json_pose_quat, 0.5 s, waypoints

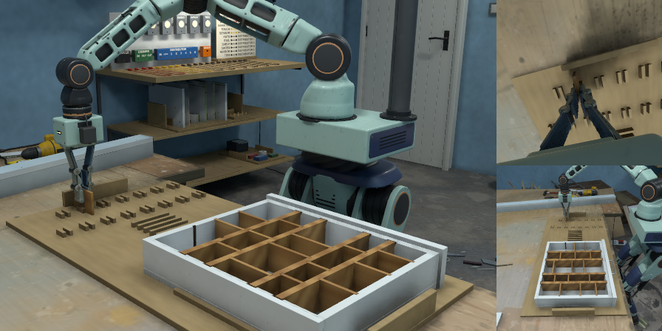R 521 -330 836, 0 0 -100, -100 1 0, 6. Base. Camera 1201 867 1268, -69 -67 -26, -70 72 1
{"arm": {"position": [0.521, -0.330, 0.836], "rotation": [0.001, -0.702, 0.712, 0.000], "gripper": 0.006}, "base": [0.000, 0.000, 0.000]}

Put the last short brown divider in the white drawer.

{"arm": {"position": [0.521, -0.330, 0.846], "gripper": 0.000}}
